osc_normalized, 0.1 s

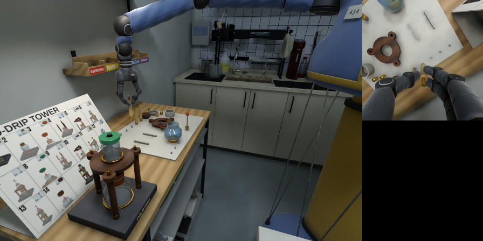R 912 -497 168, -1 0 -100, 95 32 -1, 5, tips 0 -17 176, 15 11 178, -15 11 178. Base. Camera 873 518 492, -21 -89 -40, -97 23 1

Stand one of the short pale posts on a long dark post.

[0.005, 0.049, 0.024, 0.000, 0.000, 0.000, 1.00, 0.000, 0.000, 0.000, 0.000, 0.000, 0.000, 0.000, 0.000, 0.000, 0.000, 0.000, 0.000]
